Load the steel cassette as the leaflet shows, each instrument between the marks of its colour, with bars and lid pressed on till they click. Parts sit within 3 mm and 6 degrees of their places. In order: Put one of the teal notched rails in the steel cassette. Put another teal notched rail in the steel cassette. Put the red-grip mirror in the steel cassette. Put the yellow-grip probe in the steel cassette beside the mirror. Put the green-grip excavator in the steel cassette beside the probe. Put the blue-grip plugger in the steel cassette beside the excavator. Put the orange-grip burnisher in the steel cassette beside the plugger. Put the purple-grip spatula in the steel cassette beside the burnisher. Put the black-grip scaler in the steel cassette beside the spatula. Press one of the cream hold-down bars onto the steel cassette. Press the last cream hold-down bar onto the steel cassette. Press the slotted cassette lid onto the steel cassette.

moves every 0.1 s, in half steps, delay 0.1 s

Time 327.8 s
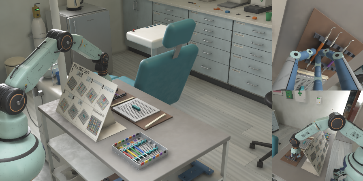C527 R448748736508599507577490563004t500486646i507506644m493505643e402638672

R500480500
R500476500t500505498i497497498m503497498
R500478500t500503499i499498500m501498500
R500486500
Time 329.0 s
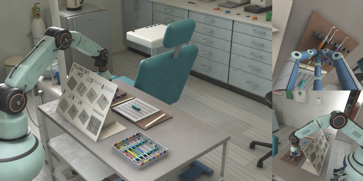C527 R448742736508599507577490563003t500489645i507505645m493505645e401635671

R516480481504500495500
R536476458508500490500
R555476436511500487500
R567474423512500485500
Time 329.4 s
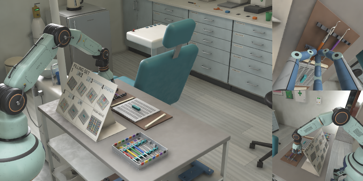C527 R454738730513599511576483562003t500489645i507505645m493505645e401630667

R568476421512500485500
R568478421510500485500
R566480419507502488500
R565482418504502491500
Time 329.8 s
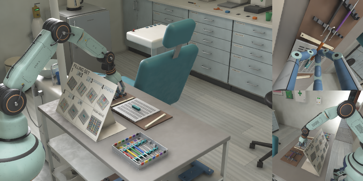C527 R469732712523595520574469560003t500489645i507505645m493505645e404621654

R567480417501502492500
R565482416498502493500
R565484418496502494500
R566486414496502494500
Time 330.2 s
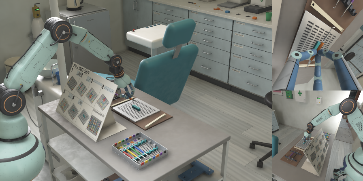C527 R484728694529594520573465559003t500489645i507505645m493505645e408617645

R564486414495502496500
R559488411494502498500
R552492407494502500500
R544496404494502500500
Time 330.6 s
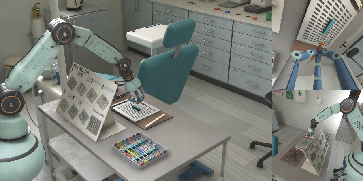C527 R497726675531594517573465559003t500489645i507505645m493505645e413617636

R538500399493502502500
R528506395493502506500
R520510396494500509500
R509514394494500509500
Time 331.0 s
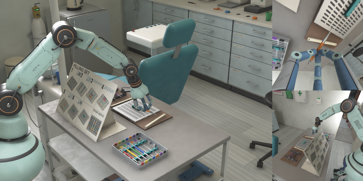C527 R505726652529595512574470560003t500489645i507505645m493505645e418617628

R501518393496500511500
R493522398495502513500
R487524396495502513500
R485524397497500514500
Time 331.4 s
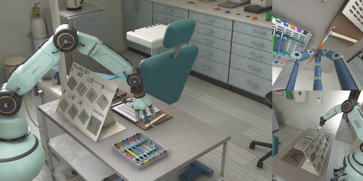C527 R505730629520597509577478561003t500489645i507505645m493505645e422619618

R485526397497500514500
R487528409495500513500
R488530427496500511500
R495528453497500507500
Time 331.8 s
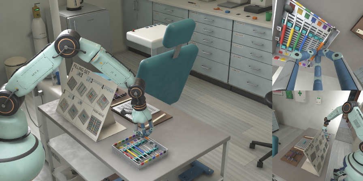C527 R501736608511599507578488561003t500489645i507505645m493505645e425621609

R498526478
R498520493
R498512499
R499506502
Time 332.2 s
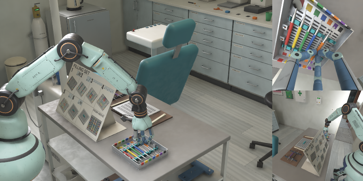C527 R501742603508599506578490561003t500489645i507505645m493505645e428625606

hold
R500502500
hold
hold
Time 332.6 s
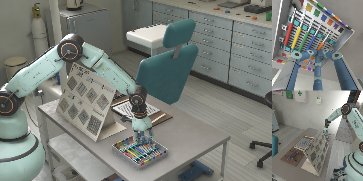C527 R501742603508599506578490561003t500489645i507505645m493505645e429625606

hold
R500512500
R500522500
R500522500
R500518500
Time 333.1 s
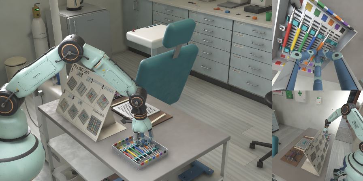C527 R501745603508599506578490561003t500489645i507505645m493505645e430627606

R498514499
R500508500
Rt500502499
R500506500
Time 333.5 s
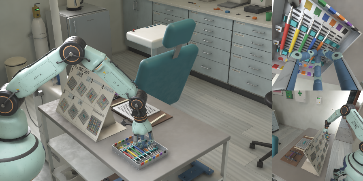C527 R501747603508599506578490561001t500490645i507504644m493504644e431628606

hold
Rt500503499i496497498m503497498
Rt500502500i497498499m503498499
hold
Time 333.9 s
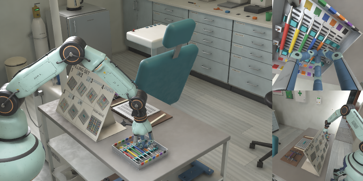C527 R500747603508599506578490561001t500491644i507505644m494505644e431628606

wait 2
Rt500501500i498498499m502498499
Ri499499500m501499500
Rt500499500i501501500m499501500
Rt500496500i503502500m497502500
hold
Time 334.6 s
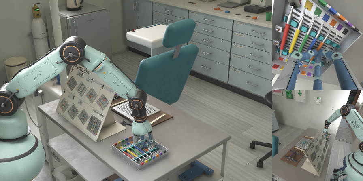C527 R500747603508599506578490561002t500491644i507505645m493505645e431628606

hold
hold
R500498500
R500494500
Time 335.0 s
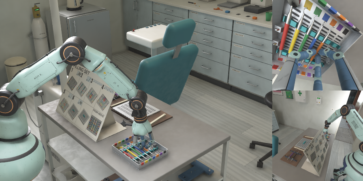C527 R500748603508599506578490561008t500487645i510507645m490507645e431628606

hold
Ri501500500m499500500
Rt500499501i502501501m498501501
Rt500498501i503501501m497501501
R500498500t500498501i503501501m497501501
R501486503t500498501
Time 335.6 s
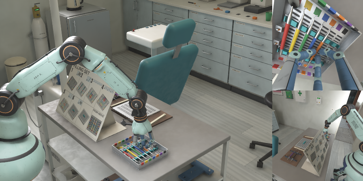C527 R500747603508599506578490561011t500486645i511507646m489508646e430628606

R503472510
R504464538501500496500
R507464569503500493500
R510468590504500489500m499500500
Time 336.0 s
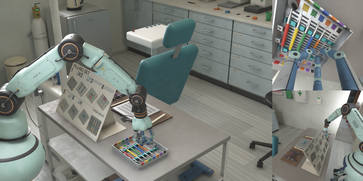C527 R501742607510599506578489561015t500484646i513508646m487508646e428625607

R511472597504500489500i501500500
R512474599503498488500
R512476601503498486500
R509476602505500487500
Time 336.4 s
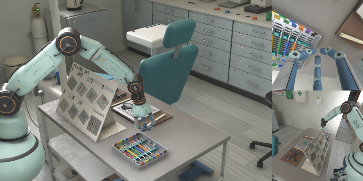C527 R504735628518598508577481561016t500484646i514508646m486508646e424621617

R508476600506500490500
R505478601506500490500
R502482604504500489500
R493486605506500491500
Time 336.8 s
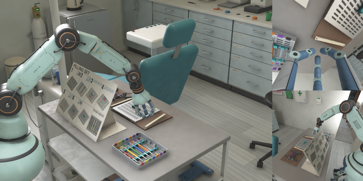C527 R505730650526596512575472561016t500484646i514508646m486508646e421620626

R487490604505498493500
R481496602506498496500
R476500600506500496500
R466504598507498498500
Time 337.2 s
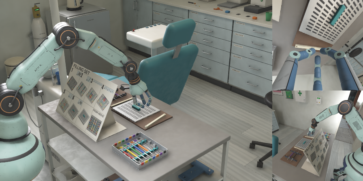C527 R503728673531594515573466560016t500484646i514508646m486508646e418621635

R458510595506498500500
R455514592506498502500
R454514589505498504500
R449514592504498506500
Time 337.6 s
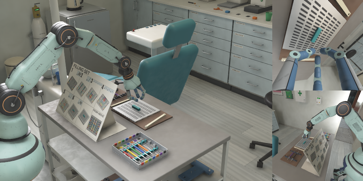C527 R494730694531593519572464559016t500484646i514508646m486508646e414623644

R448514589502498507500
R448514589499498508500
R448512589496500509500
R446510588493500512500
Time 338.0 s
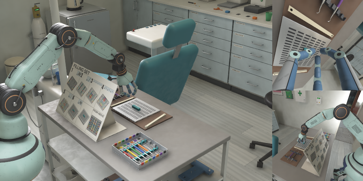C527 R483733714526594520573467560016t500484646i514508646m486508646e411627654

R444508588490498513500
R443508589490498515500
R445510586488500515500
R452514573489500513500
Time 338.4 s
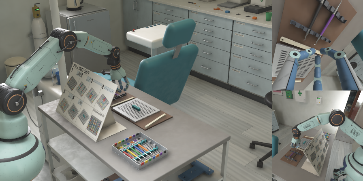C527 R470735734516598513576479562016t500484646i514508646m486508646e408637666

R461520560491500512500
R478522534
R490522515499500504500
R496514505
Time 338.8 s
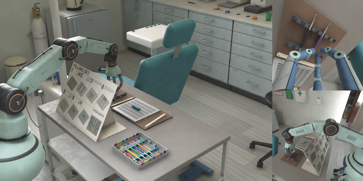C527 R461739746509599506577489563016t500484646i514508646m486508646e407651675

R499512502
R502506501
hold
hold
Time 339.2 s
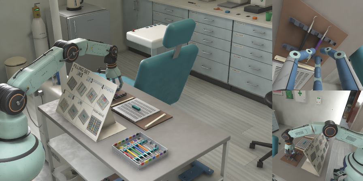C527 R461741747508600506577490563016t500484646i514508646m486508646e407654676

R500502500
hold
hold
hold
R498510499
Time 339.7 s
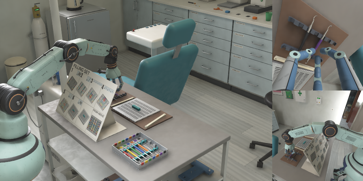C527 R461742747508600506577490563016t500484646i514508646m486508646e407654676

R498520499
R498524499
R500520500
R500514500
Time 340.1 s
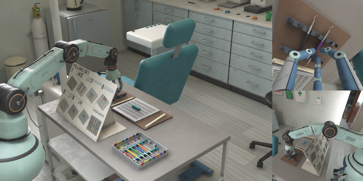C527 R461745747508600506577490563016t500484646i514508646m486508646e407655677

R500508500
hold
R500502500
hold
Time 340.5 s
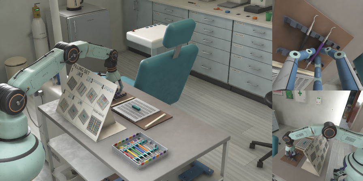C527 R461747747508599506577490563016t500484646i514508646m486508646e407657677

Rt500504500i496498500m504498500
hold
Rt500502500i498499500m502499500
Rt500503498i497498498m502498498
Rt500506496i493496495m506496495
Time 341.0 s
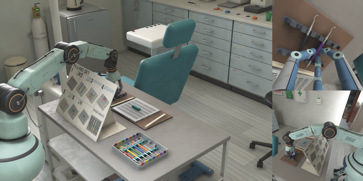C527 R461747747508599506577490563011t500486647i511507647m489507646e407657677

Rt500508495i491494494m508495494
Rt500507496m507495496
R499490502t500507497
R500482500i496496498
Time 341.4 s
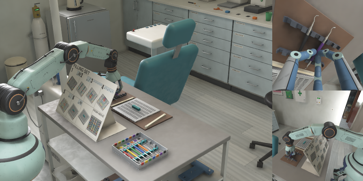C527 R460747747508600506577490563003t500488645i506505643m493505643e407657677

R500478500t500504499i499498500m501498500
R500480500t500503499i500498500m500498500
R500486500
R500490500t500504499i498497499m502498499
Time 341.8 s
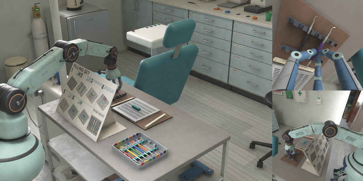C527 R460743747508599506577490563004t500488646i507505644m493505644e407654676

hold
R500498500
R500498500t500504498m503497498
hold
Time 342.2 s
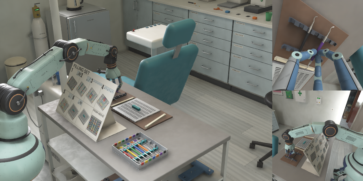C527 R460742747508599506577490563003t500489646i507506645m493506644e407654676

hold
hold
R506490491503500499500
R513482477504500495500
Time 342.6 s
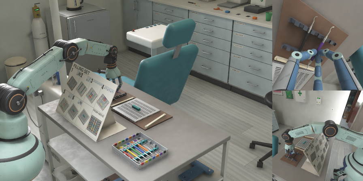C527 R461741747508599506577490563003t500489646i507506645m493506644e407654676

R530478452508500490500
R541480428511500487500
R549478414514500486500
R553480409515500484500
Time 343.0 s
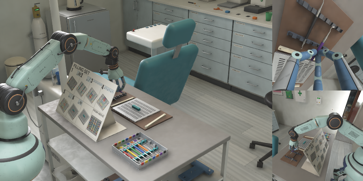C527 R468737735516598514576479562003t500489646i507506645m493506644e407640669

R553482409510502485500
R551482408507502488500
R552484407504502491500
R553486405501502492500
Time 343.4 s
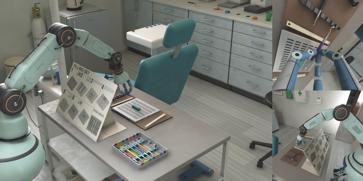C527 R480733715526594521574467559003t500489646i507506645m493506644e409627656

R549488408498502493500
R549488408498502495500
R549488408497502497500
R548490405494502498500
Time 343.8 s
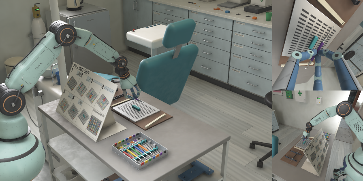C527 R491730694530593521573463558003t500489646i507506645m493506644e413621645

R543492401492502499500
R538496399493502502500
R531500398494502504500
R527502399493502506500
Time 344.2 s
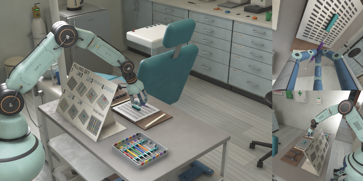C527 R500729673530594516574466559003t500489646i507506645m493506644e416620636

R521506397493502508500
R516510399492502510500
R511512395491502512500
R508514393492500514500
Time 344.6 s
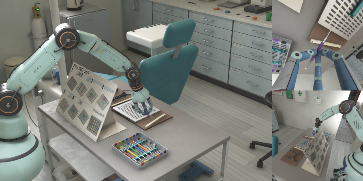C527 R505730650524596511576474559003t500489646i507506645m493506644e420620627

R502516397493500517500
R500518397492502516500
R500518397492502516500
R500518397492500516500
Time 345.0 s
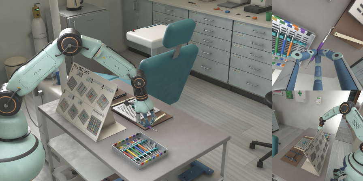C527 R505734626513599505579487560003t500489646i507506645m493506644e425623618

R500522412494500515500
R500526425496500511500
R501526453495500507500
R501524481
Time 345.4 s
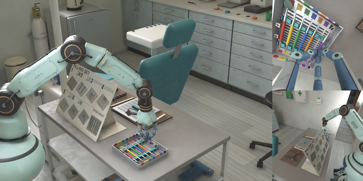C527 R505739608503600502580497560003t500489646i507506645m493506644e431628609

R500518496
R498510499
R500506500
R500504500
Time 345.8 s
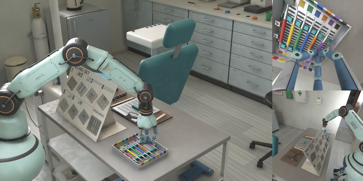C527 R505743606502600501580498560003t500489646i507506645m493506644e432631609

hold
hold
R500500500
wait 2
R500510500
R500520500502500501500
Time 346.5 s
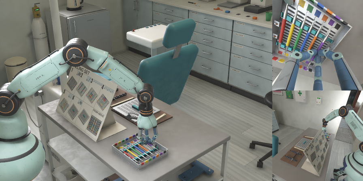C527 R505743606502600501580498560003t500489646i507506645m493506644e432631609

R499520502
R500516500
R500510500
R500506500
